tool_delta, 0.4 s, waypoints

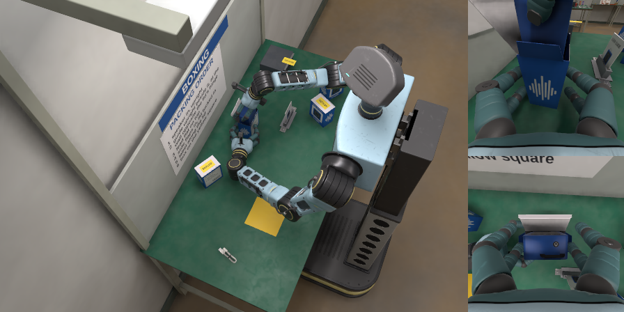R -82 1536 1039, -37 92 16, 37 -1 93, 87, tips 19 -51 131, 19 52 131, -19 43 132, -19 -44 131. L -78 1637 1001, 17 26 95, 98 0 -17, 58, tips 19 35 131, 19 -39 131, -19 -39 131, -19 39 131. Base. Camera 1690, -7 88 47, 100 8 0

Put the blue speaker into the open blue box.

R494499519501484500501i500500500m500483499r500517499 L505509496496497486490t500498500i500508500m500501500r500492500 B500500500
